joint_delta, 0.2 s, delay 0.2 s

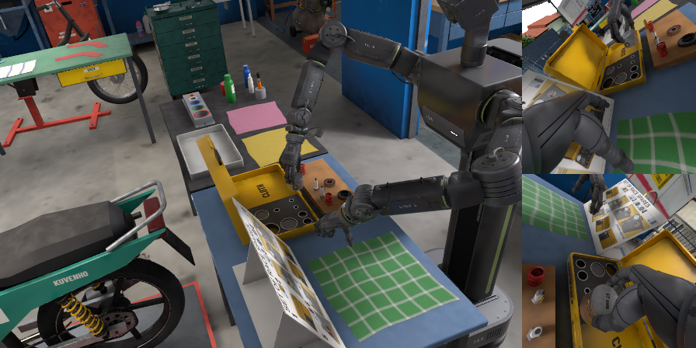R joints -60 147 24 98 -27 8 139, 556 -187 120, -1 0 -100, 71 70 0, 49, tips 13 10 105, 20 71 106, 5 71 105, -9 35 47, -18 35 43. L joints 97 43 -117 90 108 -32 -19, 571 145 123, -1 0 -100, -57 82 0, 81, tips 13 11 103, 20 -89 104, 5 -89 105, -8 -34 56, -18 -33 51. Torso joints 732. Base. Camera 968 960 993, -20 -80 -57, -94 32 -12

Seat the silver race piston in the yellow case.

R548500491514497526521485t502528494i499486499m500484497r500500500l500500500 L486500509497490500501500t500500500r500500500l501500501 T472 B500500500
